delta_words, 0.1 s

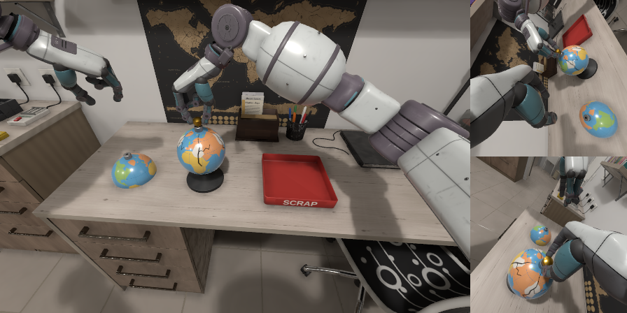R -114 272 515, 2 100 0, -99 2 16, 11, tips 21 35 153, 24 78 155, 9 55 80. L -361 206 510, -16 90 40, -93 0 -36, 26, tips 21 -26 153, 22 -90 154, 9 -54 93. Base. Camera 526, 0 63 78, 100 0 0

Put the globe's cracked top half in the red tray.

R left 1 near 1 ccw 16 close 11t501510498i501490497m500501498 L right 0 open 1t500500500i500500500m500500500 B500500500
